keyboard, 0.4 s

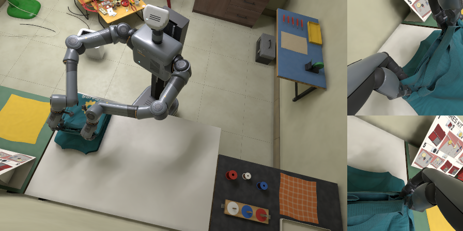R -537 1209 394, 9 99 9, -65 12 -75, 0, tips 10 49 121, 24 56 124, 6 69 124, -13 55 119. L -363 1210 352, 5 99 11, 55 -12 83, 3, tips 14 -34 125, 24 -51 125, 6 -54 126, -13 -48 121. Base. Camera 1324, 12 92 38, 99 -13 0

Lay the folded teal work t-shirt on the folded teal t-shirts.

R> a3 f17 s16 i1 L> a4 f17 s17 i1 l1 x3
